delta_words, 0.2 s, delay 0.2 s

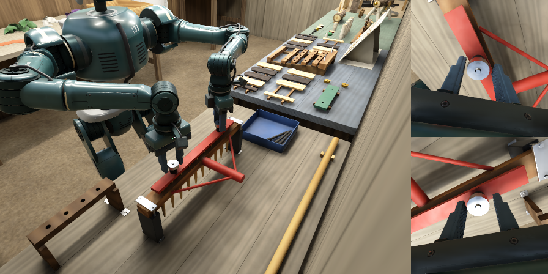R -95 503 528, 0 100 0, -74 0 -67, 41. L 45 504 723, 1 100 0, 30 0 -95, 41. Base. Camera 702, 0 61 79, 100 1 0

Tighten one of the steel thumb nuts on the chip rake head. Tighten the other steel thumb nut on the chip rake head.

R up 1 ccw 24 close 40 L right 0 ccw 25 close 40 B500500500
